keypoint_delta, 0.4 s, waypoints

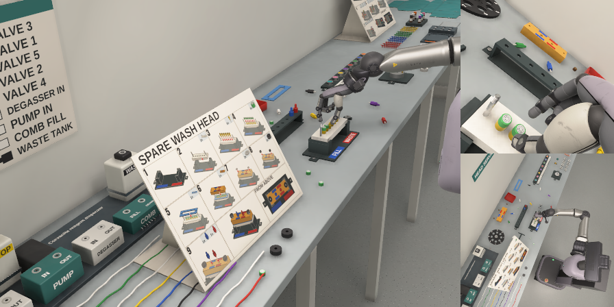R 250 620 1404, -18 96 -20, -85 -5 52, 13, tips 12 21 105, 13 57 106, 6 37 62, -8 34 55. Base. Camera 711, -2 45 89, 100 5 0

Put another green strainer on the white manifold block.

R451468401527505523519507527t500500500i500500500m500500500r500500500 B500500500
